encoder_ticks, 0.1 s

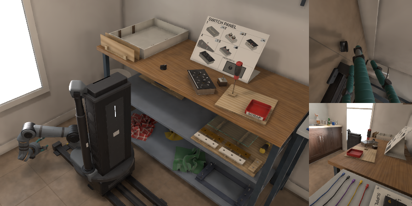R joints -41 -15 68 101 -90 77 3, 546 199 101, 56 -68 -47, 80 30 53, 66. Torso joints 10. Base. Camera -1155 783 1745, 53 -60 -60, -72 -69 5
1580,1881,2824,3193,1020,2929,2082,66,10,0,0,2048

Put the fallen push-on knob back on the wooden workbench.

1577,1847,2916,3193,920,2954,2097,66,10,0,0,2048
